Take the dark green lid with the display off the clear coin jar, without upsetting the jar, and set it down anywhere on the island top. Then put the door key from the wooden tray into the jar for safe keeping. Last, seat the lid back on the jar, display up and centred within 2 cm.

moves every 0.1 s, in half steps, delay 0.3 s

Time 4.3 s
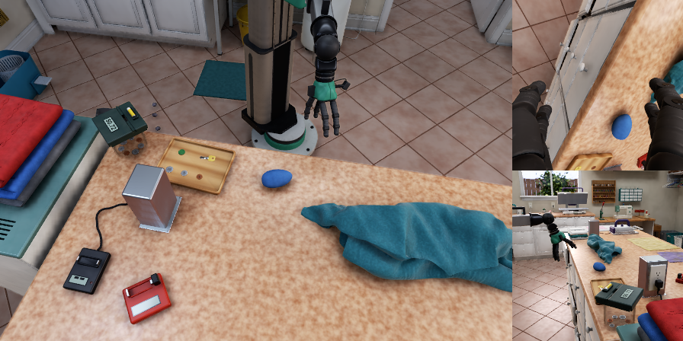C555 R551711449500591459522460411126t518426647i518574647m482574647r482426647e552655499

R397488502489550486500
R397488502486550486500
R397488502486548486500
R397488502486548486500
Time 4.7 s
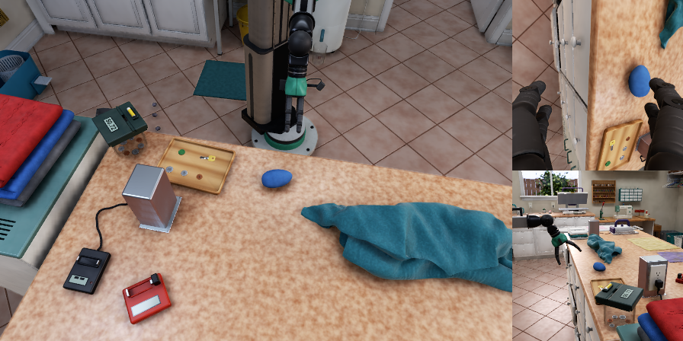C555 R531709449495588453487453413126t518426647i518574647m482574647r482426647e539655502

R397488502483548485500
R397488502483548485500
R396486504483548485500
R397486502483548485500
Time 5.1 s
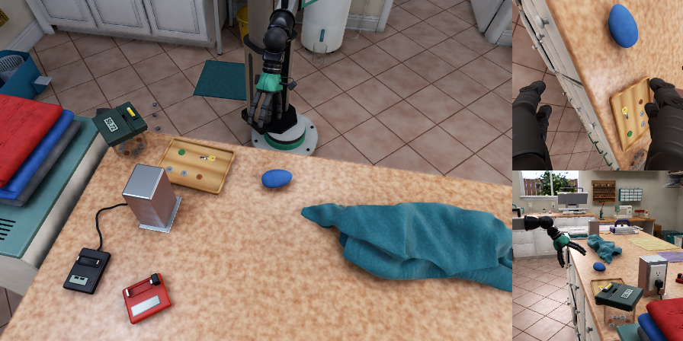C555 R505706450485583446447447433126t518426647i518574647m482574647r482426647e520655507

R397484502483546485500
R399484501480546485500
R397486502480546485500
R398486504480544485500
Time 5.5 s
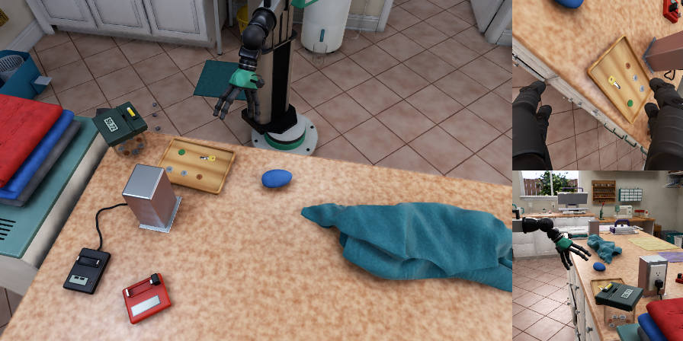C555 R481703451475578443422449464126t518426647i518574647m482574647r482426647e506655509

R397484502479544486500
R397482502479544486500
R399482501476544486500
R399482501476544486500
